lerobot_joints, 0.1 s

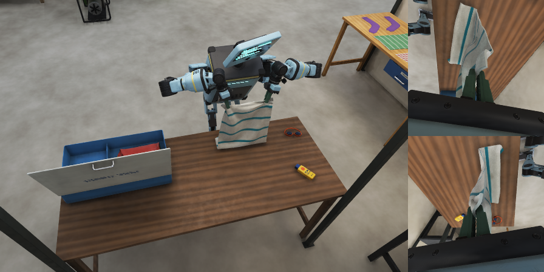R joints 146 49 -80 119 -65 89 -14, 411 -153 380, 21 27 -94, -98 4 -21, 4. L joints 144 39 -78 115 -67 88 -8, 414 95 380, 19 -27 -94, 98 3 19, 5. Torso joints 398. Base. Camera 1544 -614 1488, -63 18 -75, 24 97 3
{"right_j1.pos": 145.9, "right_j2.pos": 49.2, "right_j3.pos": -79.9, "right_j4.pos": 118.5, "right_j5.pos": -65.2, "right_j6.pos": 88.7, "right_j7.pos": -14.3, "right_grip.pos": 4, "left_j1.pos": 143.9, "left_j2.pos": 38.8, "left_j3.pos": -78.1, "left_j4.pos": 115.0, "left_j5.pos": -67.4, "left_j6.pos": 88.2, "left_j7.pos": -8.2, "left_grip.pos": 4, "t1.pos": 398.0, "forward.pos": 0.0, "left.pos": 0.0, "turn_left.pos": 0.0}

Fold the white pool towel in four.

{"right_j1.pos": 147.9, "right_j2.pos": 48.2, "right_j3.pos": -77.8, "right_j4.pos": 116.3, "right_j5.pos": -61.5, "right_j6.pos": 91.6, "right_j7.pos": -14.4, "right_grip.pos": 0, "left_j1.pos": 146.0, "left_j2.pos": 38.0, "left_j3.pos": -76.1, "left_j4.pos": 113.0, "left_j5.pos": -63.8, "left_j6.pos": 90.9, "left_j7.pos": -7.7, "left_grip.pos": 3, "t1.pos": 398.0, "forward.pos": 0.1, "left.pos": 0.2, "turn_left.pos": 0.0}
